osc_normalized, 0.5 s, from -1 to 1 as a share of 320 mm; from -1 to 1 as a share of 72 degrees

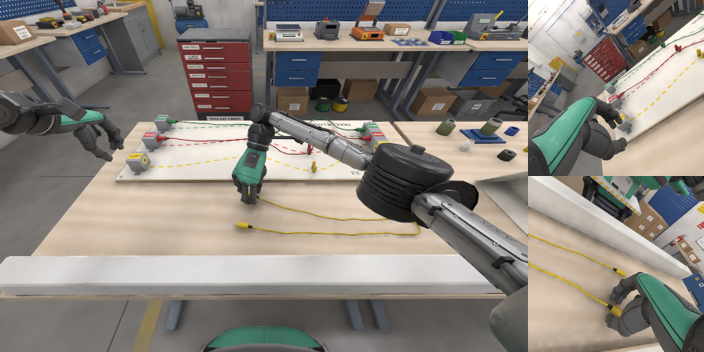R 470 26 17, 0 0 -100, -92 40 0, 25, tips 15 27 124, 24 67 125, 7 67 126, -10 40 66, -21 39 59. L 491 374 163, 9 0 -100, -100 1 -9, 24, tips 15 -27 125, 24 -67 126, 6 -66 126, -10 -41 66, -21 -39 60. Base. Head 0 42. Camera 115 0 471, 69 0 -73, 0 -100 0

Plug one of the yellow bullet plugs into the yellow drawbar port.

[0.001, 0.000, -0.013, 0.000, 0.000, 0.000, 1.00, 0.000, 0.017, 0.001, -0.001, -0.026, 0.000, 0.000, -0.031, 0.000, 0.000, 0.000, 0.000, 0.000, 0.000, 0.000, 0.000, 0.000, 0.000, 0.000, 0.000, 0.000, 0.48, 0.000, 0.000, 0.000, 0.000, 0.000, 0.000, 0.000, 0.000, 0.000, 0.000, 0.000, 0.000, 0.000, 0.000, 0.000, 0.000, 0.000, 0.000, 0.000, 0.000]
